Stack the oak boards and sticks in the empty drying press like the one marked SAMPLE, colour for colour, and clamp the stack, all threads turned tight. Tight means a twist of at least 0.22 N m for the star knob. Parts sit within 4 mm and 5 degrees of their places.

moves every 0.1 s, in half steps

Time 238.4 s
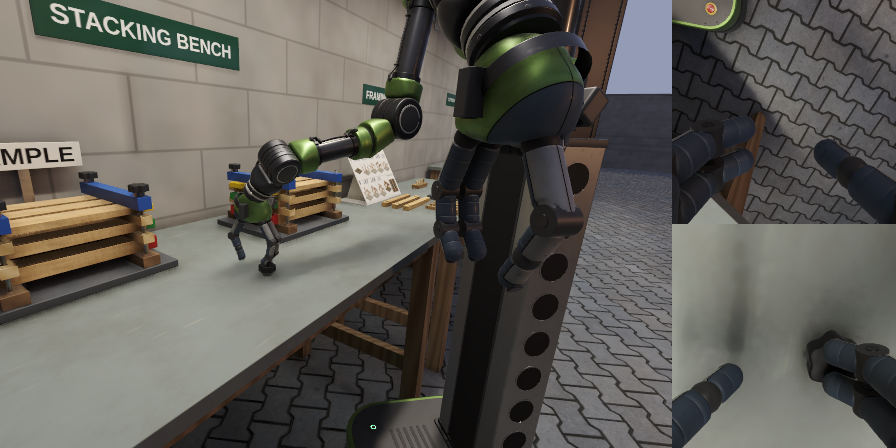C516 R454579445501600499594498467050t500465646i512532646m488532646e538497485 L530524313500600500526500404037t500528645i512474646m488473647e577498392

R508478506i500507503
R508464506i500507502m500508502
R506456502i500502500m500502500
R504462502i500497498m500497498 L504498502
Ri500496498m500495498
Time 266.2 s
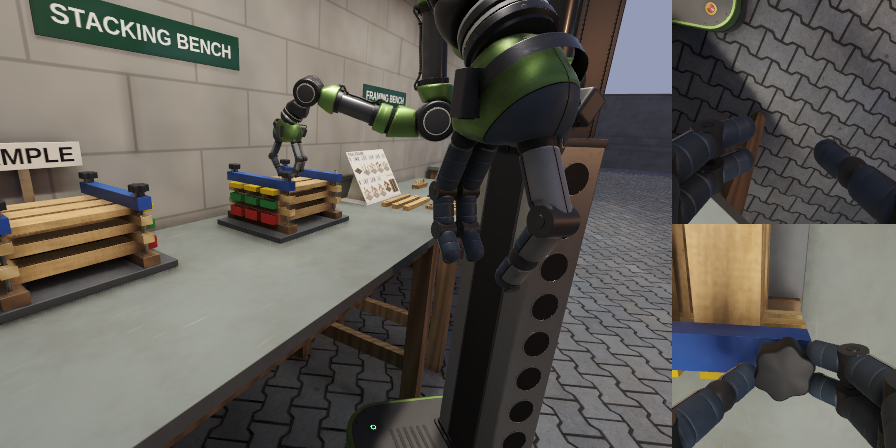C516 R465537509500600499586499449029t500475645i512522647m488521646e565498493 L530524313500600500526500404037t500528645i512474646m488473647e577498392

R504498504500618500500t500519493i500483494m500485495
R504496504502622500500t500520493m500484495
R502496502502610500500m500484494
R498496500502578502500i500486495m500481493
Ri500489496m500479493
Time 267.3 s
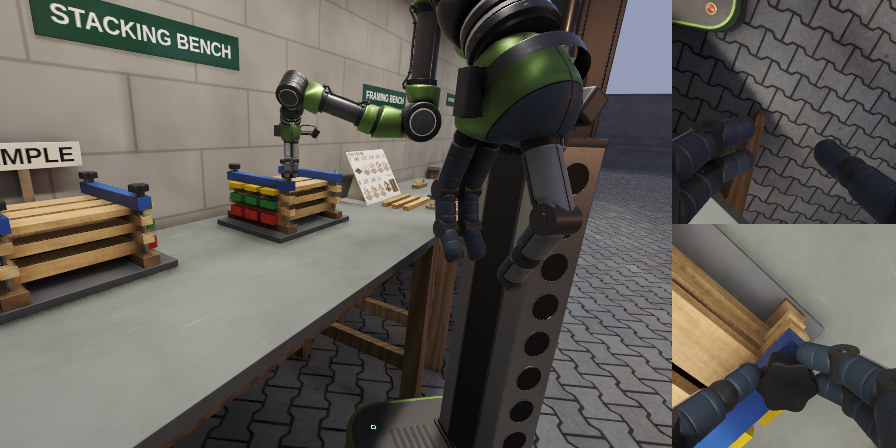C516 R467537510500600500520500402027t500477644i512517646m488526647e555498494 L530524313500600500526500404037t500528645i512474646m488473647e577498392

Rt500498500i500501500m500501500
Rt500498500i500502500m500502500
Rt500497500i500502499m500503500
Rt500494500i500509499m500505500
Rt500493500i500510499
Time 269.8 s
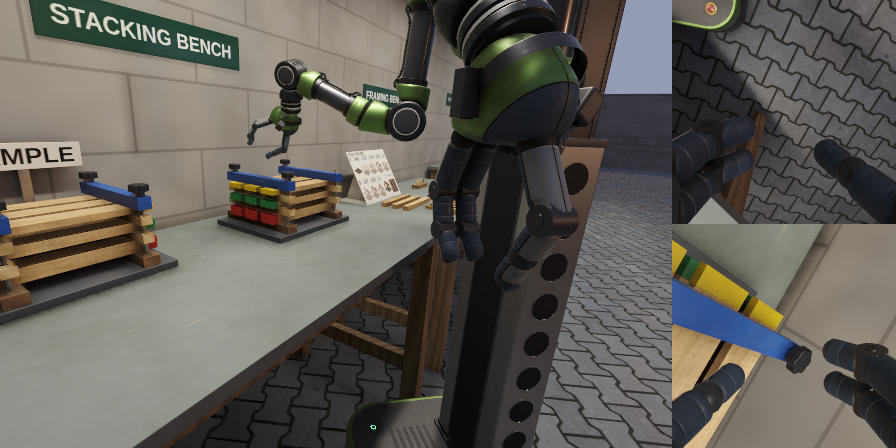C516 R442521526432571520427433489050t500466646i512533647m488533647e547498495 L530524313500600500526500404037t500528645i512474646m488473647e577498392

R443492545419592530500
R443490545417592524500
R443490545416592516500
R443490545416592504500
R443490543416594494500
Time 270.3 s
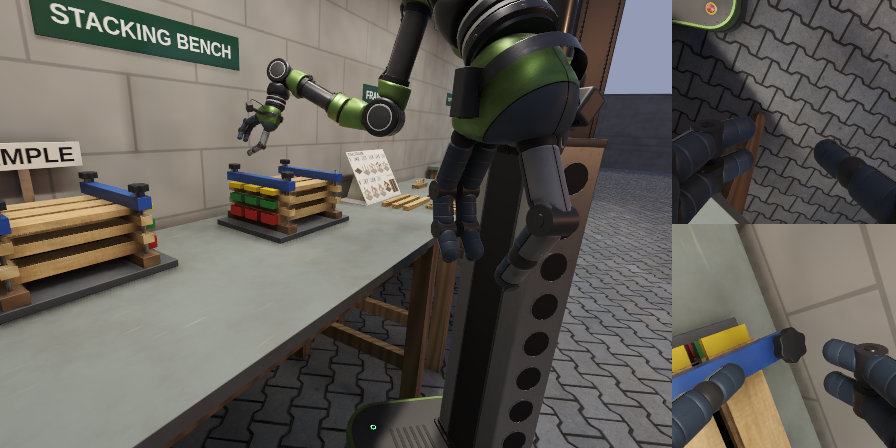C516 R429520536437575522458444571050t500466646i512533647m488533647e533496502 L530524313500600500526500404037t500528645i512474646m488473647e577498392

R443490541420592478500
R447490537427590458500
R451490533435584445500
R457494529445578437500
R465510525457566439500
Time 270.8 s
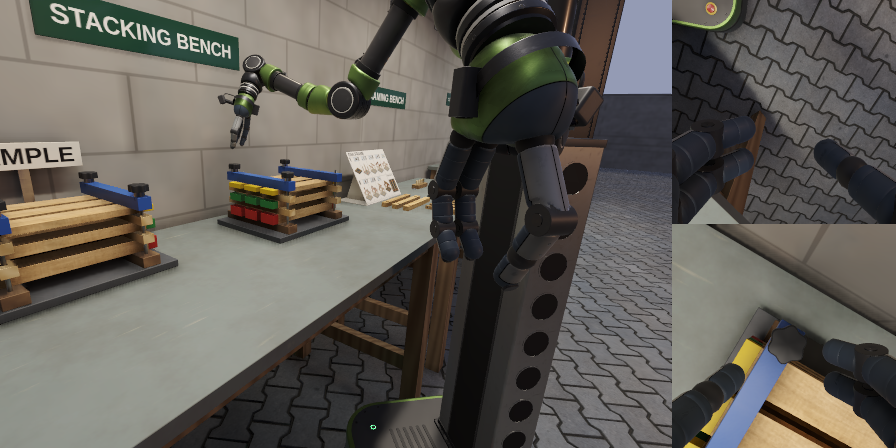C516 R419519543477597509505492600050t500466646i512533647m488533647e509486516 L530524313500600500526500404037t500528645i512474646m488473647e577498392

R476538518469550447500
R486554510481532462500
R496554504
R500538500498508492500
hold
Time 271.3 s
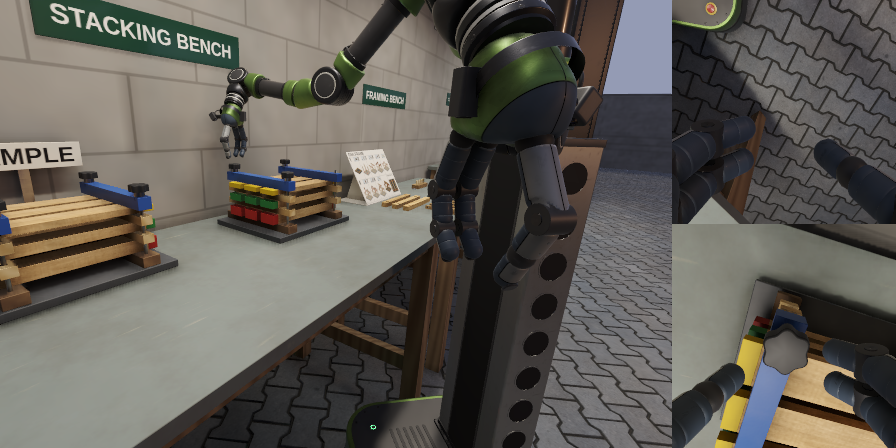C516 R416529545500600500523500597050t500466646i512533647m488533647e497476523 L530524313500600500526500404037t500528645i512474646m488473647e577498392

hold
hold
R502500500
hold
R502500500500498500500
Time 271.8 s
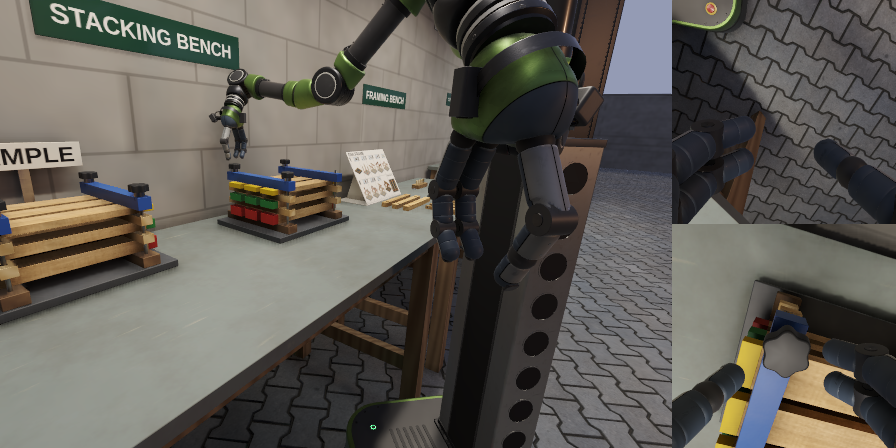C516 R416529545500600500524500597050t500466646i512533647m488533647e498476522 L530524313500600500526500404037t500528645i512474646m488473647e577498392

R502500500500490500500
R504502498500482502500
R504506498506470510500
R504510498508460516500
R504512498506454510500
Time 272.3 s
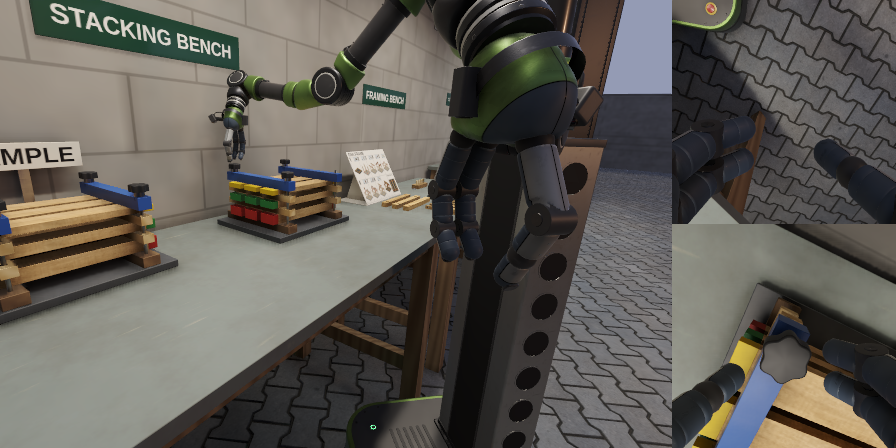C516 R416531545494600502505498600050t500466646i512533647m488533647e498476522 L530524313500600500526500404037t500528645i512474646m488473647e577498392

R502512500500456496500
R500516500496466488500
R500520500496478488500t500504500i500496500m500496500
R502524498498488492500t500505500i500495500m500495500
R504526498t500505500i500495500m500495500
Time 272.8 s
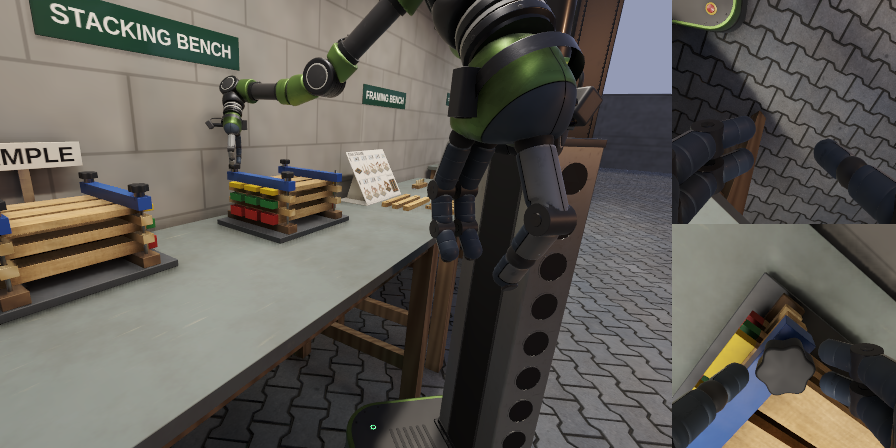C516 R416535545500600500485500599043t500469646i512529647m488530647e491470524 L530524313500600500526500404037t500528645i512474646m488473647e577498392

R504518498t500505500i500495500m500495500
R504508498500502500500t500505500i500495500m500495500
R502500500500504502500t500505500i500495500m500495500
R502498500500510500500t500505500i500495500m500495500
R502498500500536500500t500502500i500499500m500499500
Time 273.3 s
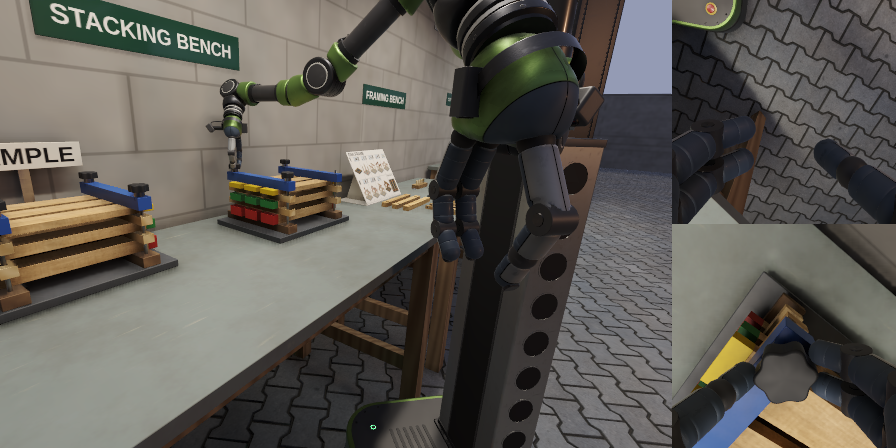C516 R416537545500600500489500599033t500474646i512524647m488525647e491470524 L530524313500600500526500404037t500528645i512474646m488473647e577498392

R502498500500568500500t500509497i500494498m500494498
R502500500500600500500t500517493i500488496m500487496
R502498500500618502500t500522491i500485495m500483494
R502496500500620502500
R502496500498610502500i500485495m500483494
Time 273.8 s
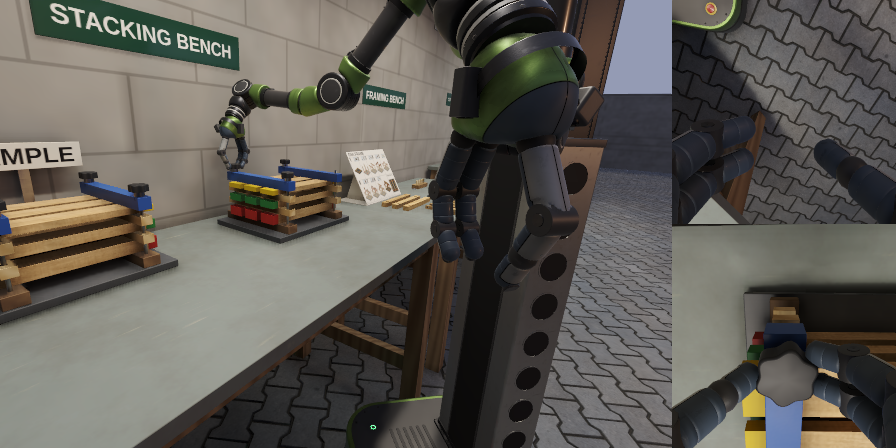C516 R416538545501600501557499582029t500477645i512522646m488523646e502480520 L530524313500600500526500404037t500528645i512474646m488473647e577498392

R502496500498576502500
R502496498m500483495
hold
R502496498
hold
hold
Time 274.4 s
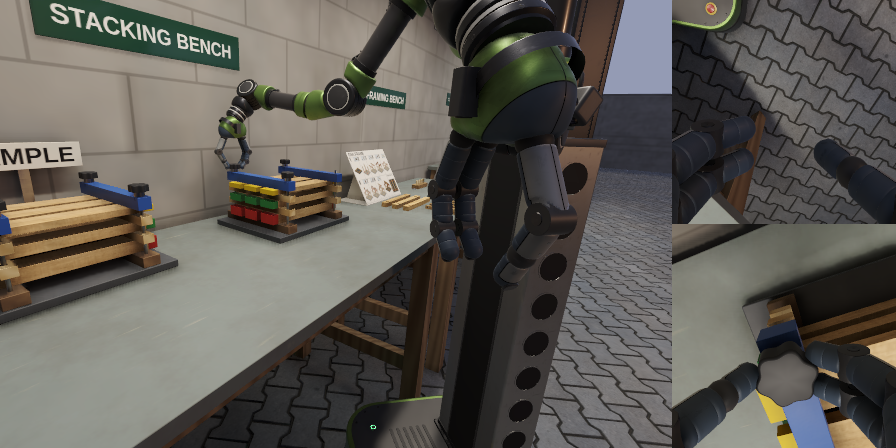C516 R416538545500600500575500566029t500477645i512522646m488523646e507484518 L530524313500600500526500404037t500528645i512474646m488473647e577498392

R502496500500530500500
R502496500500560500500
R502496500500582500500
R502496500500584502500
R502496498500562502500
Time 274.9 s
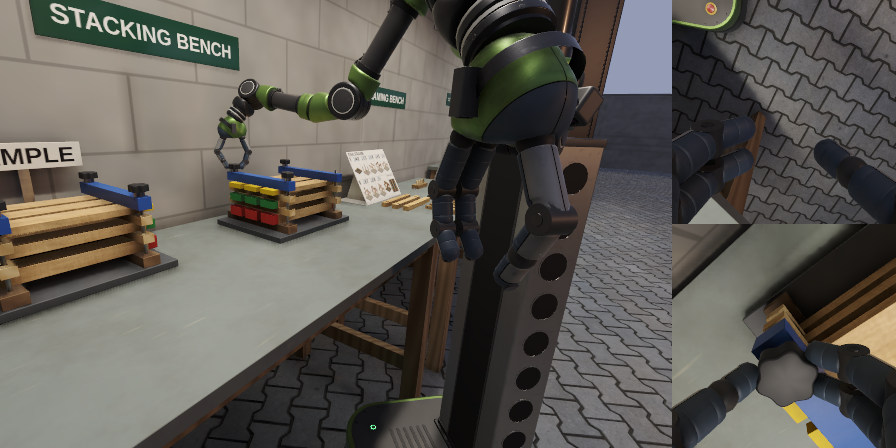C516 R416538545501600500592499539029t500477645i512522646m488523646e510486514 L530524313500600500526500404037t500528645i512474646m488473647e577498392

hold
R502496498500514502500
hold
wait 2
Rt500510497i500492498m500491498
R502496498500500500500t500499500i500499500m500499500
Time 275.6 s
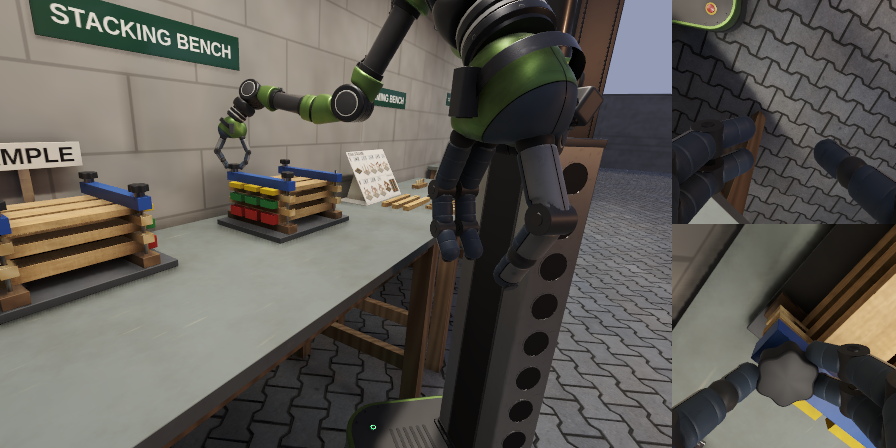C516 R416538545500600500598500519029t500477645i512522646m488524646e512488513 L530524313500600500526500404037t500528645i512474646m488473647e577498392

R502496498500498500500t500499500i500501500m500501500
R502496498500490500500t500498500i500503500m500502500
R502498498500470500500t500497500i500504500m500503500
R502498498500446500500
R502498498500424500500
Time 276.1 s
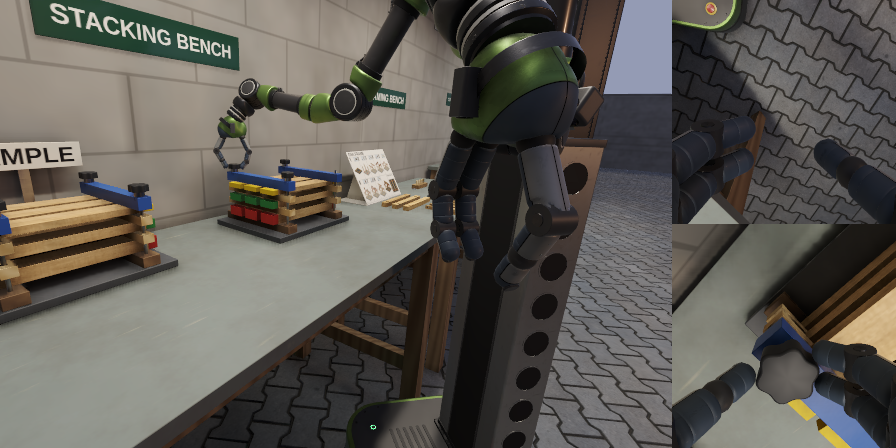C516 R416537545500600500596500529036t500473645i512526646m488527647e510487514 L530524313500600500526500404037t500528645i512474646m488473647e577498392

R504498500500412500500t500503501i500496500m500495500
R502498500500410502500
R502498498498418502500t500504500i500495500m500495500
R502498498498446502500t500501500i500495500m500499500
R502496498500482500500t500508497i500495498m500494498
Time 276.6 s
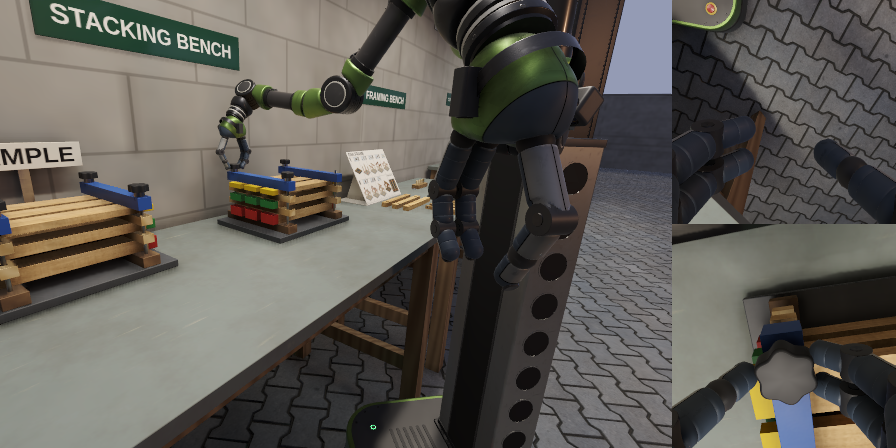C516 R416538545500600500560500580033t500474646i512524647m488525647e504481519 L530524313500600500526500404037t500528645i512474646m488473647e577498392

R500498500500528500500t500516494i500489496m500487496
R500498500500566500500t500523491i500484494m500482494
R502496500500590500500t500519493i500486496m500484495
R502496500500596500500t500519493i500486496m500483494
R502496500500570502500t500520493i500485496m500482494
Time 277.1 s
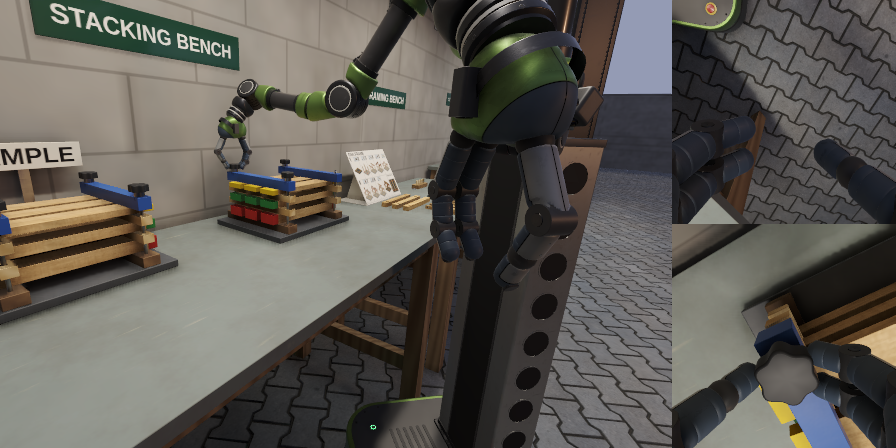C516 R416538545501600500587499549029t500477645i512523646m488524647e509485516 L530524313500600500526500404037t500528645i512474646m488473647e577498392

R502496500500540502500i500485495
hold
hold
hold
hold
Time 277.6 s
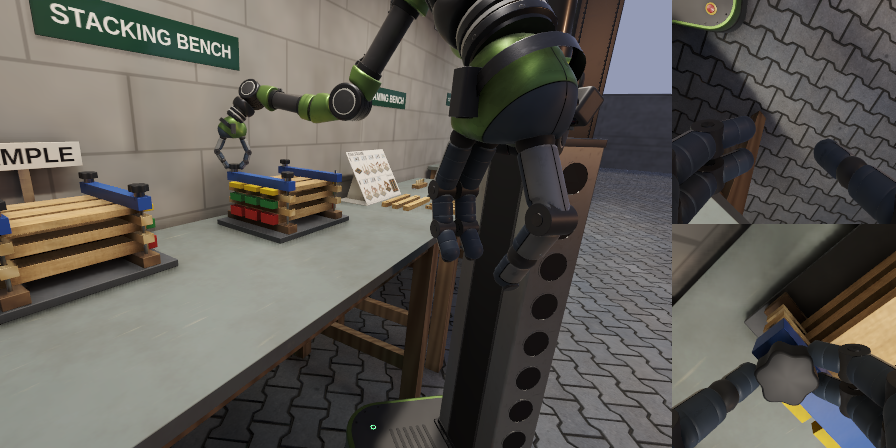C516 R416538545500600500594500534029t500477645i512523646m488524647e511487514 L530524313500600500526500404037t500528645i512474646m488473647e577498392

R502496500500530500500
R502496500500560500500
R502496500500582500500
R502496500500586502500
R502496500500562502500
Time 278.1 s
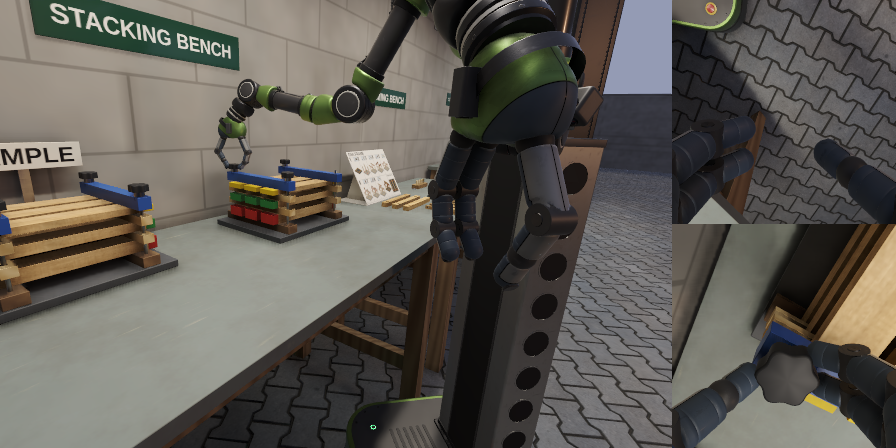C516 R416538545500600500600500492029t500477645i512522646m488524647e513488511 L530524313500600500526500404037t500528645i512474646m488473647e577498392

R502494498500536502500
hold
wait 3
R502496498t500510497i500492498m500490497
R502496498500500500500t500501500i500499500m500499500
R502496498500498500500t500499500i500501500m500501500
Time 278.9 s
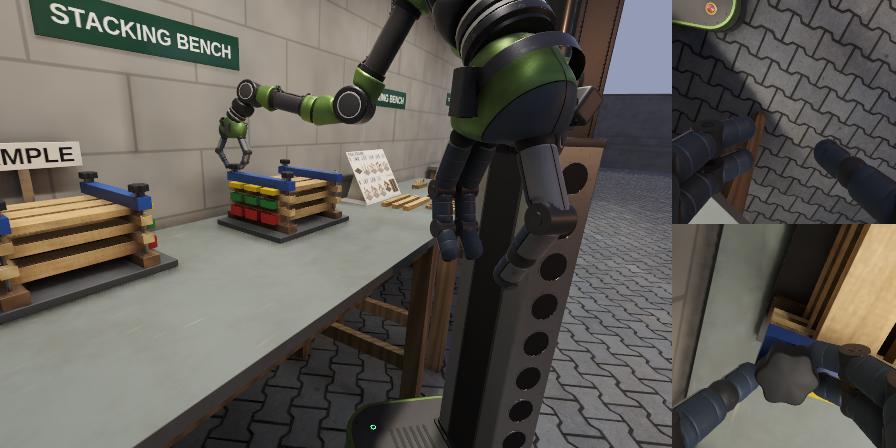C516 R416538546500600500599500483029t500477645i512523646m488524647e513489510 L530524313500600500526500404037t500528645i512474646m488473647e577498392

R502496498500492500500t500497500i500503500m500502500
R502498498500470500500t500497500i500503500m500503500
R502498498500444500500t500497500i500503500
R502498498500420500500
R504498500500404502500t500498500
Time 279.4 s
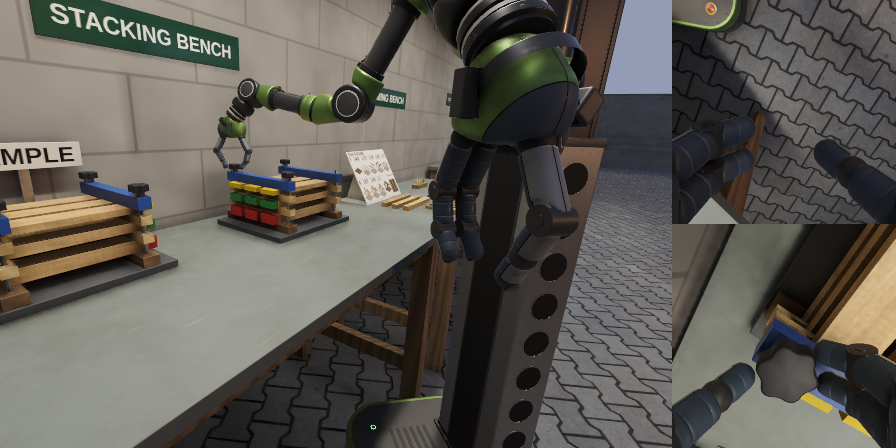C516 R416537545501600500600500504038t500473645i512527647m488528647e512488512 L530524313500600500526500404037t500528645i512474646m488473647e577498392

R504498500500394502500i500501500
R502498500500392502500t500503501i500496500m500495500
R502498498500398502500i500495500m500494500
R500496498500412502500t500504500i500495500m500494499
R502496498498444500500t500501500i500498500m500494500
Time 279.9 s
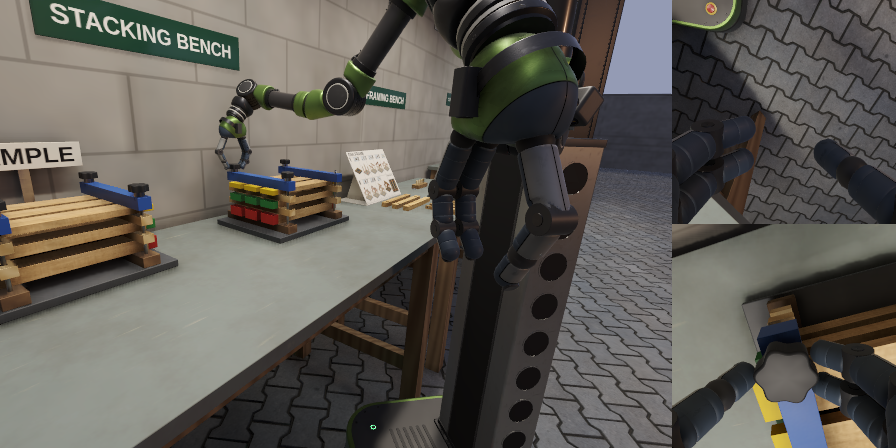C516 R416538545500600501571500570034t500474646i512525647m488525647e505483518 L530524313500600500526500404037t500528645i512474646m488473647e577498392

R502496500498480500500t500508497i500494498m500494498
R500498500500528500500t500516494i500488496m500488496
R500498500500566500500t500522491i500483494m500483493
R500496500500590500500m500483494
R502496502500596500500t500520493m500482494
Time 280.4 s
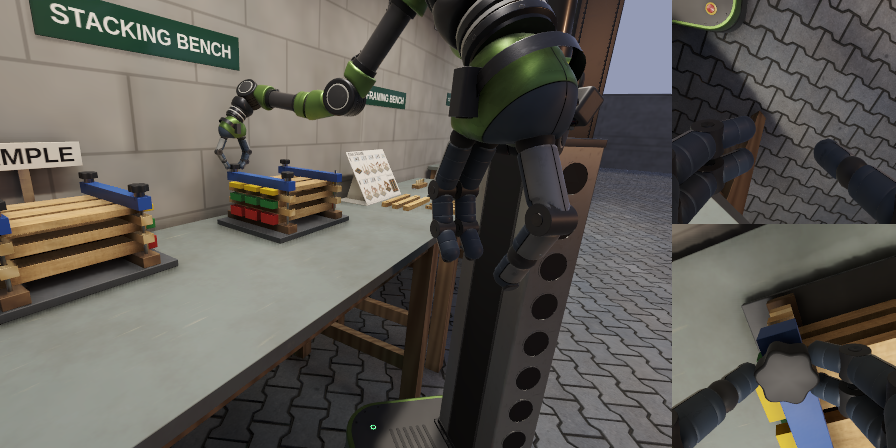C516 R416538545501600500579500561029t500477644i512523646m488523646e507484517 L530524313500600500526500404037t500528645i512474646m488473647e577498392

R500496500500572502500
Ri500485495
hold
R502496500
hold
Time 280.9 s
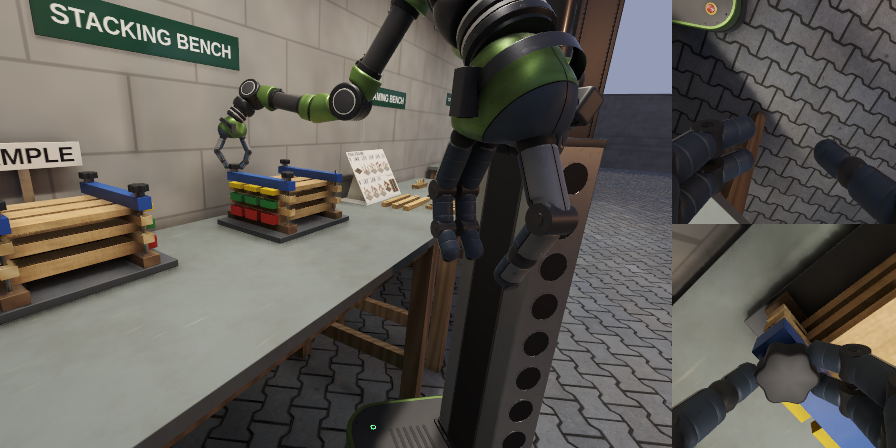C516 R416538545500600500594500535029t500477644i512523646m488523647e511487514 L530524313500600500526500404037t500528645i512474646m488473647e577498392

hold
Rt500510497i500492498m500491497
Rt500500499i500499500m500499500
Rt500499500i500501500m500501500
Rt500498500i500503500m500502500
Rt500497500i500504500m500503500
Rt500494500i500506500m500506500
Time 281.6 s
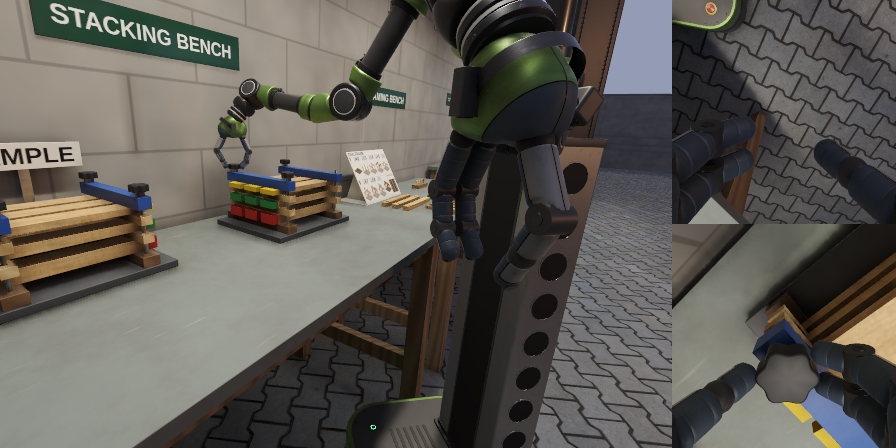C516 R416537545500600500594500534035t500474645i512526646m488527647e511487514 L530524313500600500526500404037t500528645i512474646m488473647e577498392

Rm500505500
Rt500496501m500503500
hold
hold
R502492500
R502480498
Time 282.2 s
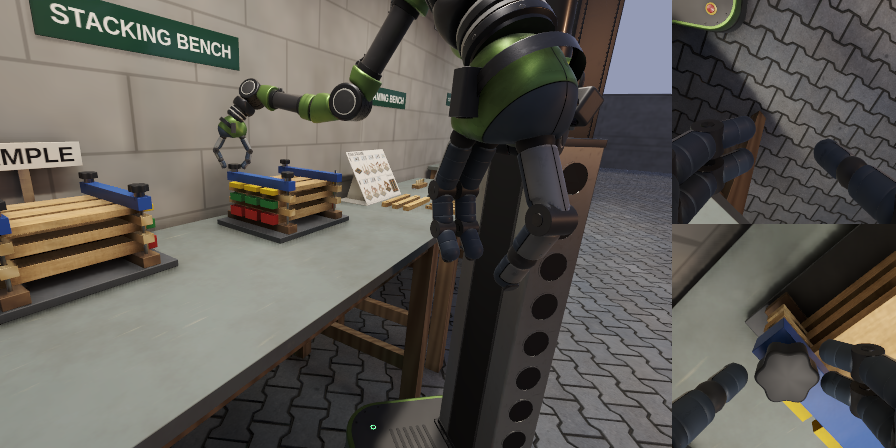C516 R416537545500600500594500534046t500468646i512531646m488531647e511487514 L530524313500600500526500404037t500528645i512474646m488473647e577498392

R504458502500502500500t500497500i500504500m500504500
R508434506500504500500
R520428520500510500500t500497500
R537442543500520500500
R559466569500530500500
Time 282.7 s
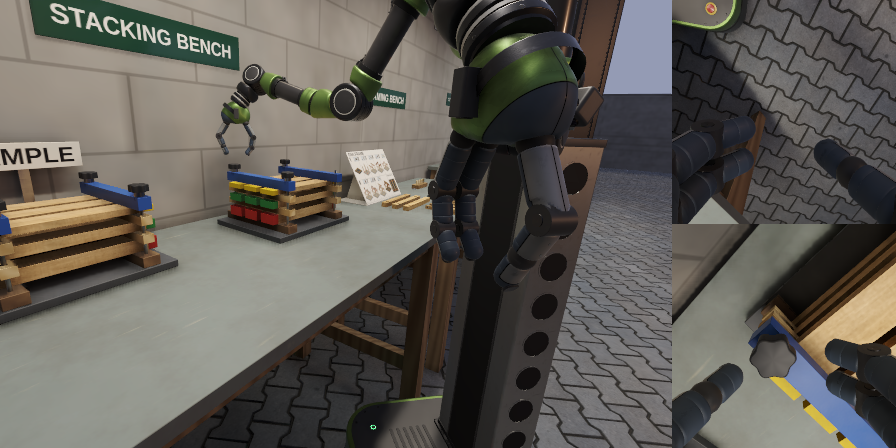C516 R419526550500600500596500527052t500465646i512534646m488535647e511487515 L530524313500600500526500404037t500528645i512474646m488473647e577498392

R580488596500542500500
R592502614500550500500
R602508622500556500500
R603510626500558500500
R605512626500558498500
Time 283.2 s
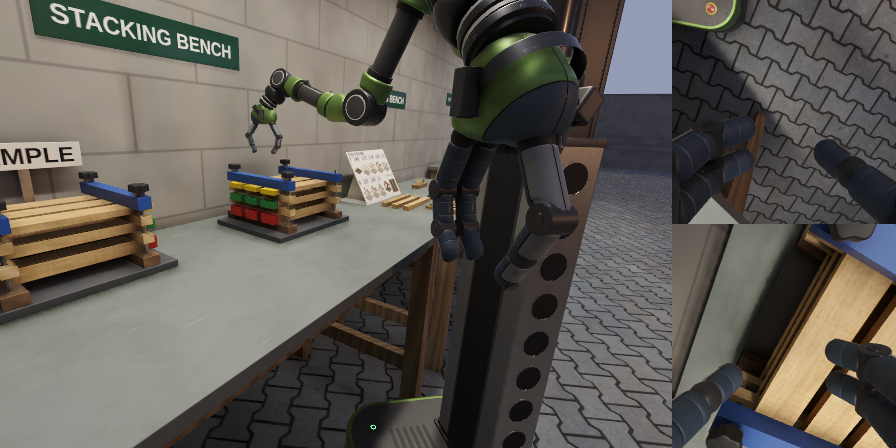C516 R437526571499600499600501494053t500465646i512534646m488535647e521490519 L530524313500600500526500404037t500528645i512474646m488473647e577498392

R603512626502556498500
R603514626502556498500
R602528622502556500500
R598548616500554500500
R586578602500548500500
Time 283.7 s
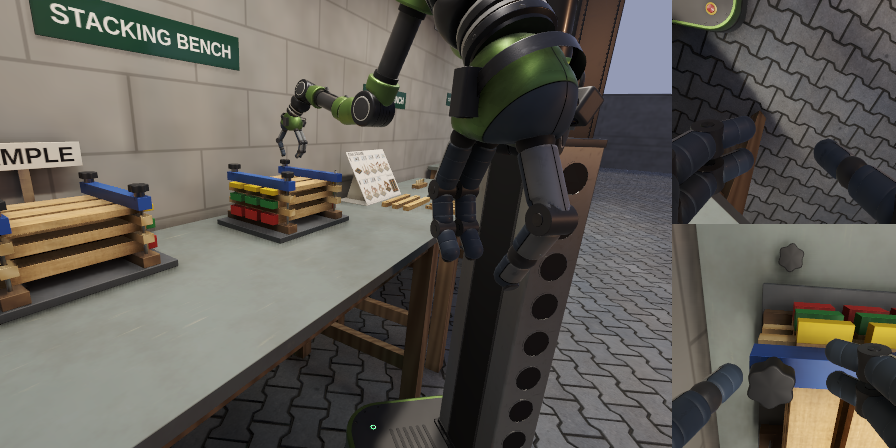C516 R459533600499600499587500451053t500465646i512534646m488535647e527490524 L530524313500600500526500404037t500528645i512474646m488473647e577498392

R570608585502538500500
R553632565502528498500
R537648545502520498500
R525646527502514500500
R516636512
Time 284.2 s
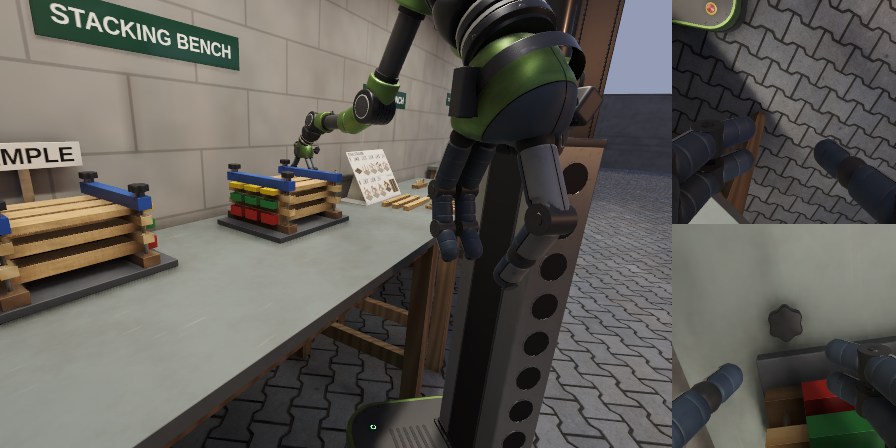C516 R469561612500600499577499436053t500465646i512534646m488535647e529489530 L530524313500600500526500404037t500528645i512474646m488473647e577498392

R508610504
R504578500
R502546498
R502522498
hold
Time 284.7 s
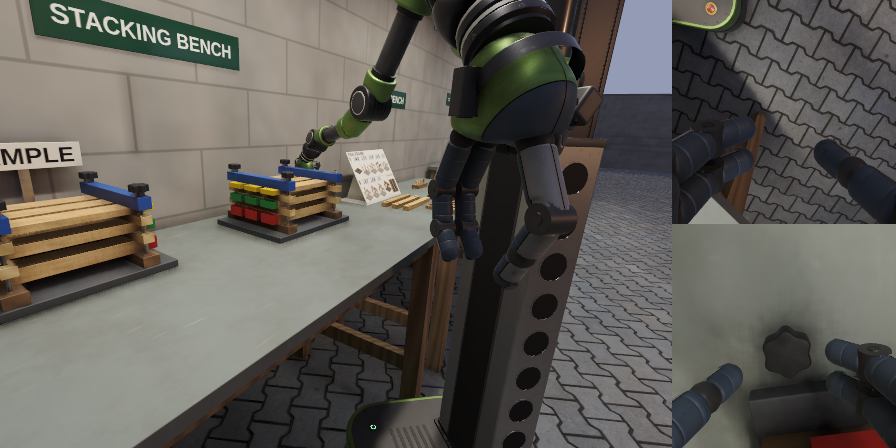C516 R469575612500600500576500436053t500465646i512534646m488535647e526486534 L530524313500600500526500404037t500528645i512474646m488473647e577498392

hold
hold
R502512498
R502528496502502498500t500504500i500496500m500495500
R502540496t500505500i500495500
R502540496t500505500m500494500
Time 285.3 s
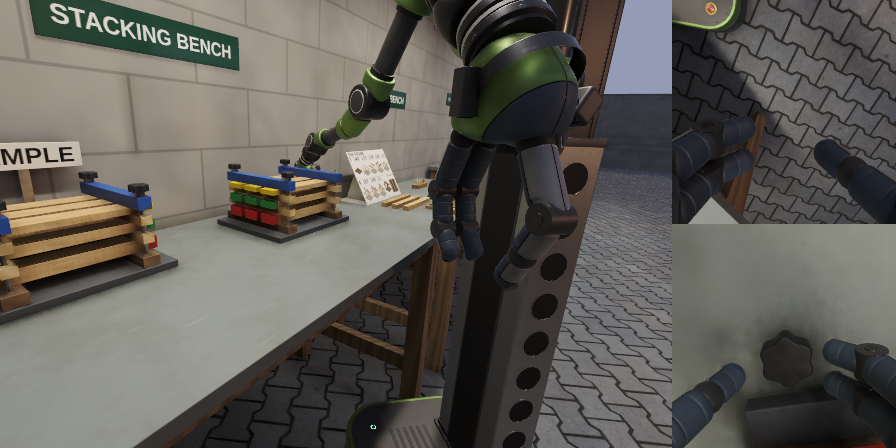C516 R469579612500600500576500435047t500467646i512532646m488532647e525485536 L530524313500600500526500404037t500528645i512474646m488473647e577498392

R504528498t500505500i500495500m500494500
Rt500505500i500495500m500494500
Rt500505500i500495500m500494500
R502498498t500505500i500495500m500494500
Rt500501500i500495500m500497500
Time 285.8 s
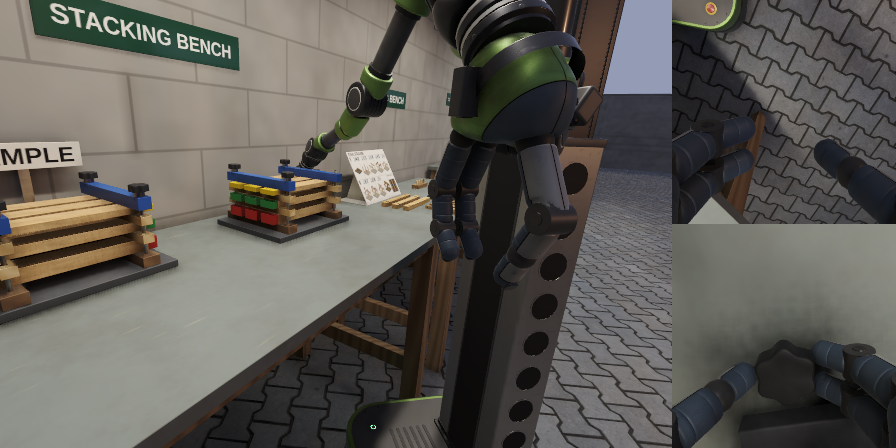C516 R469582612501600501576500435034t500474646i512525646m488525647e523483538 L530524313500600500526500404037t500528645i512474646m488473647e577498392

Ri500495500m500499499
Rt500506498i500498499m500495498
Rt500515495i500493497m500489496
Rt500523492i500487496m500483495
Rt500522492i500485495m500482494
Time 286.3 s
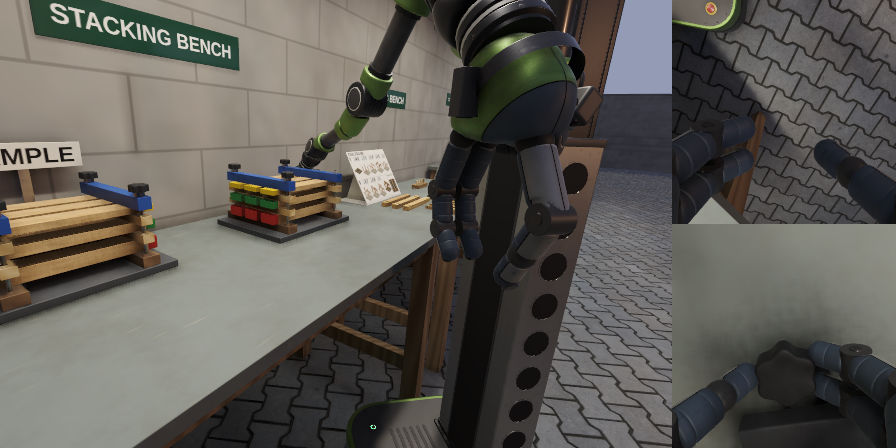C516 R469583612501600501576500435030t500476645i512523646m488524647e523483538 L530524313500600500526500404037t500528645i512474646m488473647e577498392

R502490498i500484495
R502478500m500481494
R502456498t500518494i500486496m500483495
R504426496500498500500t500514496i500489497m500486496
R506392492500496502500
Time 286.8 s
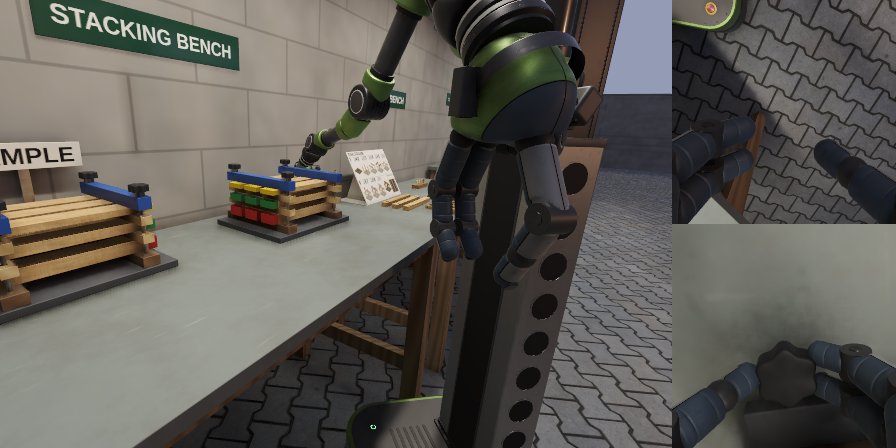C516 R469578612501600501576500435030t500476645i512523646m488524647e526486534 L530524313500600500526500404037t500528645i512474646m488473647e577498392

R510364484500492500500
R519350472500484500500t500516494i500488496m500484495
R527348457498474500500t500519494i500486496m500483495
R539360437498462498500t500521492i500484495m500481494
R550380417498450498500
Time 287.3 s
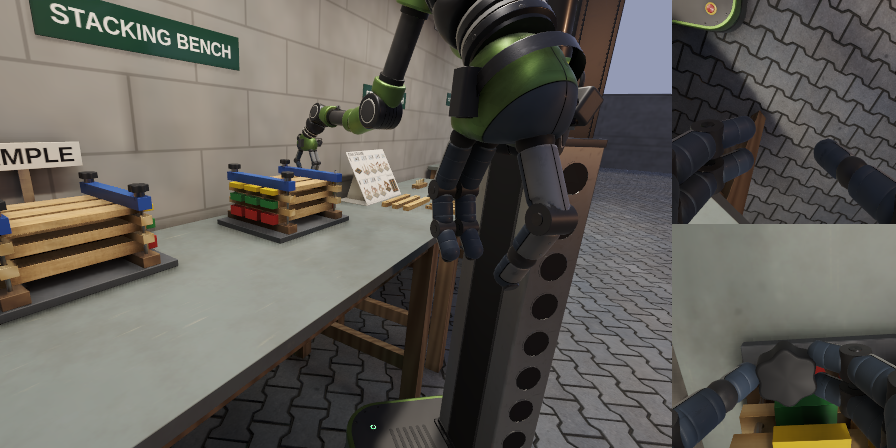C516 R473548606500600501584500446030t500476645i512523646m488524647e534492523 L530524313500600500526500404037t500528645i512474646m488473647e577498392

R558406401498440498500
R564430391498434498500t500520493
R568446385498430498500
R570454383498428498500
R568456381498428498500
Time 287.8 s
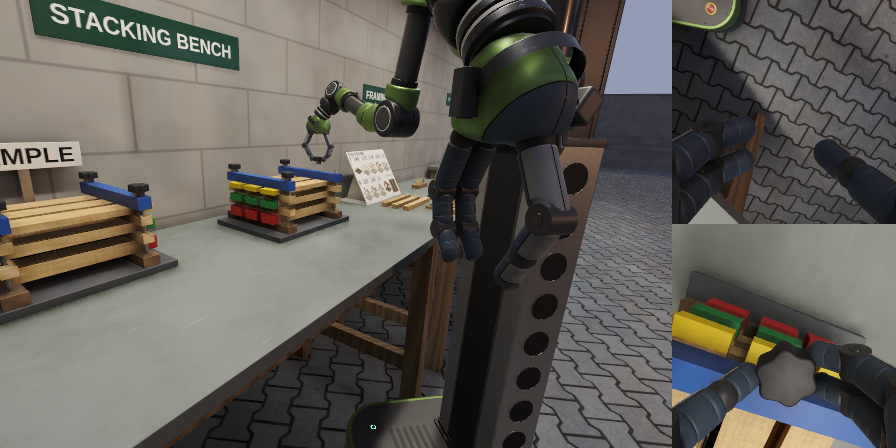C516 R486532584501600501599499489030t500476645i512523646m488524647e544497508 L530524313500600500526500404037t500528645i512474646m488473647e577498392

R568456383498428498500
R564460389500432498500
R558464401500438498500
R548472421498450498500
R535480443498462498500
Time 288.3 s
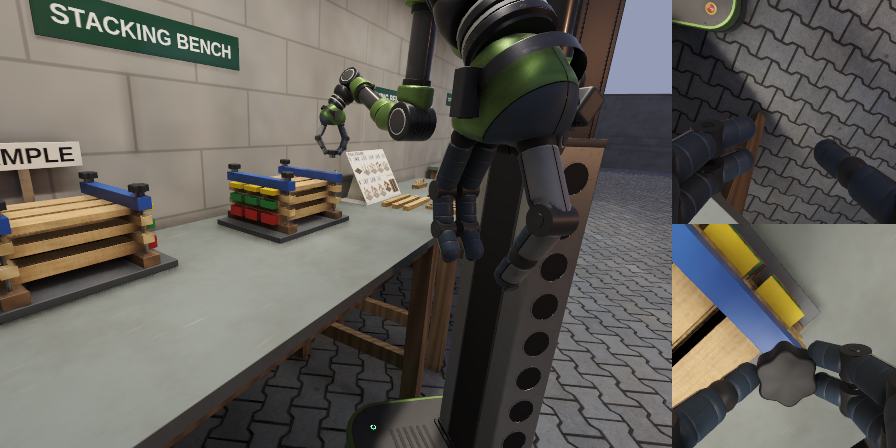C516 R498524562502600503594497534030t500476645i512523646m488524647e551498495 L530524313500600500526500404037t500528645i512474646m488473647e577498392

R521488466498476500500
R510494484t500517494i500486496m500483495
R504498494498496500500t500513496i500489497m500486496
hold
hold
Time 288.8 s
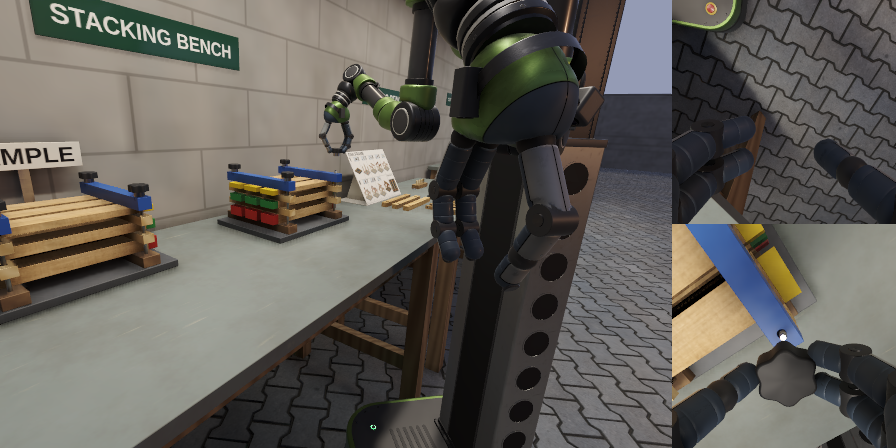C516 R501522557502600502590497544030t500476645i512523646m488524647e553498493 L530524313500600500526500404037t500528645i512474646m488473647e577498392

Rt500514496
hold
hold
R502500500
R502502500
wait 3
R502510500
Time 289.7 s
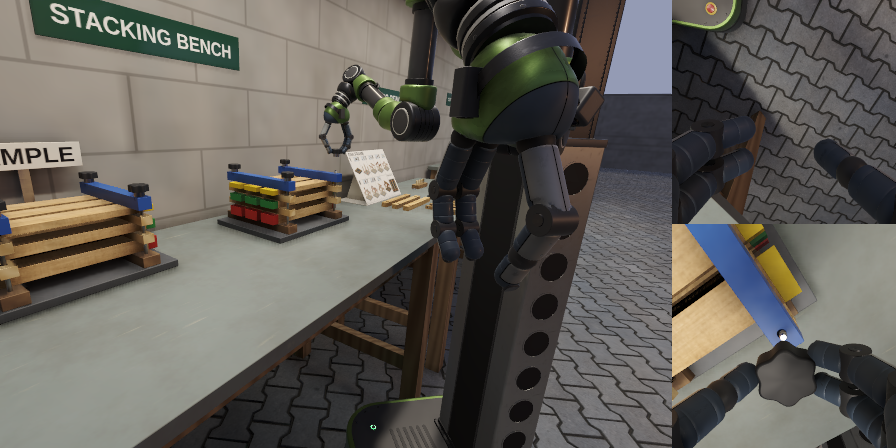C516 R501523557502600502590497544030t500476645i512523646m488524647e553498493 L530524313500600500526500404037t500528645i512474646m488473647e577498392

R502526502
R502546502502500500500
R500560502
R502560500
R502548500
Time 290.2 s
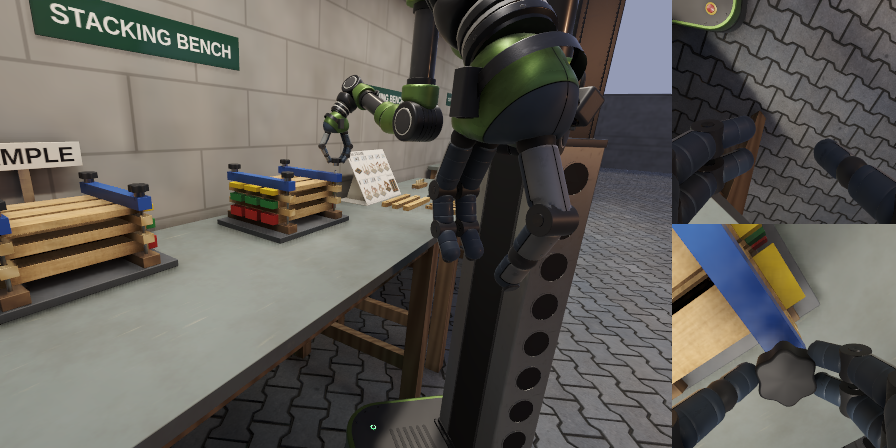C516 R501532558502600503590497544030t500476645i512523646m488524647e554498490 L530524313500600500526500404037t500528645i512474646m488473647e577498392

R502532500
R502520500500504502500
R502510500500524502500
R502504500500550500500
R502502502500576500500t500516495i500487496m500484495
